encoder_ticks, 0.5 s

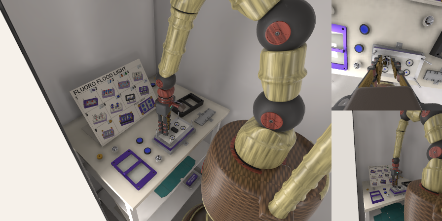R joints 15 16 32 118 1 15 -9, 420 -104 78, 0 0 -100, -12 -99 0, 27. Torso joints 338. Base. Camera 166 514 775, 29 -70 -66, -93 -38 0
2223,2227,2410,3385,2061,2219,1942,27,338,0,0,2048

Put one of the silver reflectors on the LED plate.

2222,2236,2415,3381,2061,2208,1942,18,338,0,0,2048
